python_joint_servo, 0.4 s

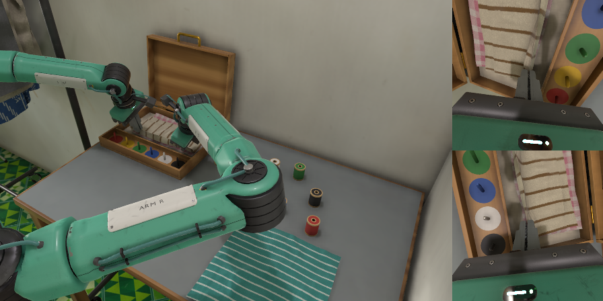R joints 109 57 -111 102 -79 54 -41, 653 -266 44, 34 36 -87, 94 -18 29, 2. L joints 106 2 -107 72 -87 74 -30, 689 -81 42, 31 2 -95, -94 18 -30, 2. Torso joints 458. Base. Camera -108 -674 676, 75 27 -61, 34 -94 0
right.servo_j([1.900, 0.992, -1.930, 1.782, -1.380, 0.935, -0.709])
right.gripper.move(0.002)
left.servo_j([1.846, 0.031, -1.864, 1.261, -1.526, 1.298, -0.524])
left.gripper.move(0.002)
torso.move(0.458)
base.move(0.000, 0.000, 0.000)

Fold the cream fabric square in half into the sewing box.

right.servo_j([1.894, 0.995, -1.929, 1.782, -1.367, 0.941, -0.714])
right.gripper.move(0.000)
left.servo_j([1.839, 0.030, -1.861, 1.255, -1.510, 1.310, -0.535])
left.gripper.move(0.001)
